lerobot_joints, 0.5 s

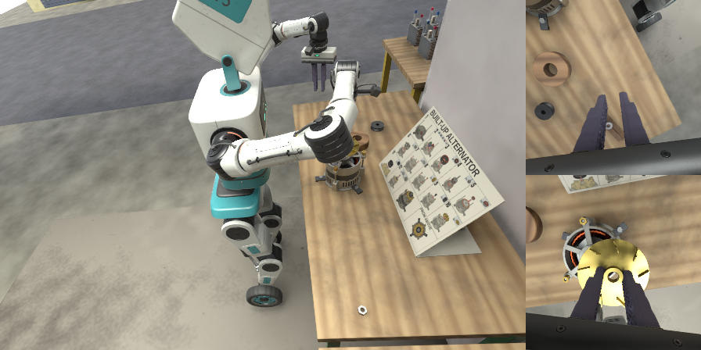R joints 115 22 -98 101 -67 88 94, 402 -52 228, -1 0 -100, -29 -96 0, 29. L joints 106 68 -81 119 -72 107 -57, 360 299 247, 0 0 -100, -93 36 0, 20. Torso joints 396. Base. Camera 257 -817 887, -14 69 -71, 99 3 -16
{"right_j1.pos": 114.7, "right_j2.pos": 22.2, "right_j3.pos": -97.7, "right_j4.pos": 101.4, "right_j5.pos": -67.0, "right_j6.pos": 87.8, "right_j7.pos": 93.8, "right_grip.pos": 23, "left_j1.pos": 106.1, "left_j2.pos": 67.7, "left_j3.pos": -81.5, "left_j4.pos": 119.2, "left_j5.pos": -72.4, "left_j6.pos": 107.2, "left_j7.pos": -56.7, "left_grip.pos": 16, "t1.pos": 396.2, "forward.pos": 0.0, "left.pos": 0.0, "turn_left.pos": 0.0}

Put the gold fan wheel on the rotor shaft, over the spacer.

{"right_j1.pos": 112.2, "right_j2.pos": 13.9, "right_j3.pos": -98.3, "right_j4.pos": 94.3, "right_j5.pos": -68.6, "right_j6.pos": 85.7, "right_j7.pos": 94.8, "right_grip.pos": 0, "left_j1.pos": 106.1, "left_j2.pos": 67.9, "left_j3.pos": -81.5, "left_j4.pos": 119.2, "left_j5.pos": -72.4, "left_j6.pos": 107.1, "left_j7.pos": -56.8, "left_grip.pos": 16, "t1.pos": 396.2, "forward.pos": 0.0, "left.pos": 0.0, "turn_left.pos": 0.0}
